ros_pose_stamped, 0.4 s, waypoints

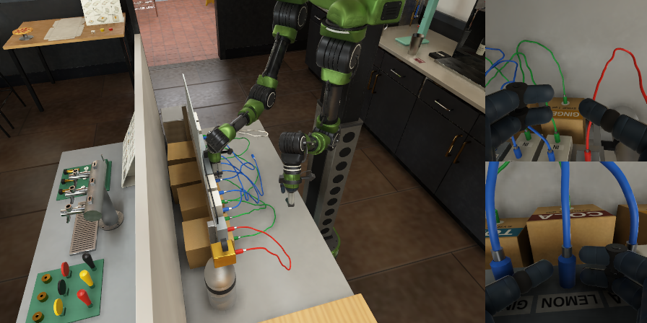R 530 98 236, 6 8 -100, -8 99 7, 23, tips 0 -21 130, 12 20 130, -12 20 130. L 310 418 351, 0 -18 -98, 20 96 -18, 23, tips 0 20 130, 12 -19 130, -12 -19 131. Base. Camera 657 1143 1229, -18 -73 -66, -97 26 -2
right_pose: {position: {x: 0.5299, y: 0.0983, z: 0.2365}, orientation: {x: -0.037, y: 0.998, z: 0.037, w: 0.030}}
right_gripper: {position: 0.0234}
right_thumb: {thumb_x: 0.0000, thumb_y: -0.0206, thumb_z: 0.1300}
right_index: {index_x: 0.0115, index_y: 0.0200, index_z: 0.1305}
right_middle: {middle_x: -0.0115, middle_y: 0.0199, middle_z: 0.1305}
left_pose: {position: {x: 0.3096, y: 0.4176, z: 0.3506}, orientation: {x: 0.100, y: 0.991, z: -0.091, w: 0.008}}
left_gripper: {position: 0.0225}
left_thumb: {thumb_x: 0.0000, thumb_y: 0.0204, thumb_z: 0.1297}
left_index: {index_x: 0.0115, index_y: -0.0192, index_z: 0.1304}
left_middle: {middle_x: -0.0115, middle_y: -0.0192, middle_z: 0.1305}
base: {forward: 0.0000, left: 0.0000, turn_left: 0.000}

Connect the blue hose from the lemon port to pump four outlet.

right_pose: {position: {x: 0.5300, y: 0.0986, z: 0.2413}, orientation: {x: -0.037, y: 0.998, z: 0.037, w: 0.030}}
right_gripper: {position: 0.0223}
right_thumb: {thumb_x: 0.0000, thumb_y: -0.0206, thumb_z: 0.1303}
right_index: {index_x: 0.0115, index_y: 0.0196, index_z: 0.1304}
right_middle: {middle_x: -0.0115, middle_y: 0.0190, middle_z: 0.1306}
left_pose: {position: {x: 0.3098, y: 0.4177, z: 0.3505}, orientation: {x: 0.100, y: 0.991, z: -0.091, w: 0.008}}
left_gripper: {position: 0.0224}
left_thumb: {thumb_x: 0.0000, thumb_y: 0.0206, thumb_z: 0.1296}
left_index: {index_x: 0.0115, index_y: -0.0195, index_z: 0.1304}
left_middle: {middle_x: -0.0115, middle_y: -0.0190, middle_z: 0.1304}
base: {forward: -0.0003, left: 0.0000, turn_left: 0.000}
